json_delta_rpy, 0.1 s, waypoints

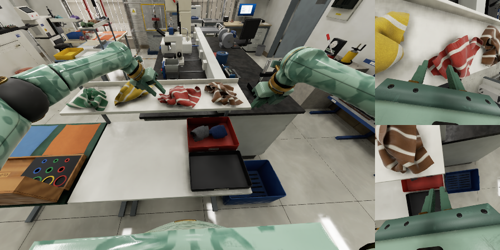R 510 -313 357, 36 4 -93, 9 -100 -1, 13. L 641 109 345, 22 -47 -85, -27 -87 41, 46. Base. Head -3 48. Camera 112 -4 689, 67 -3 -74, -5 -100 0

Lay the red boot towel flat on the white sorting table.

{"right": {"position": {"x": -0.2, "y": -0.4, "z": 0.6}, "rotation": {"roll": 0.2, "pitch": -0.1, "yaw": -0.3}}, "left": {"position": {"x": 2.6, "y": -3.8, "z": -7.6}}, "base": {"forward": 0.0, "left": -0.2, "turn_left": 0.0}, "head": {"pan": -0.1, "tilt": 0.1}}
